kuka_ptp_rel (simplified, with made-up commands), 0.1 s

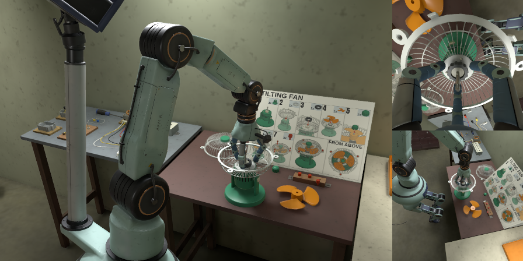R joints 8 3 115 3 50 -149, 384 -50 147, 0 1 -100, -76 65 1, 54, tips 0 -35 146, 30 17 146, -30 17 146. Torso joints 130. Base. Camera -505 -633 797, 66 60 -45, 65 -76 -5

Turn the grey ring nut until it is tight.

PTP_REL {A1 0.01, A2 0.00, A3 0.00, A4 0.01, A5 0.01, A6 -1.29}
GRIP(54.7)
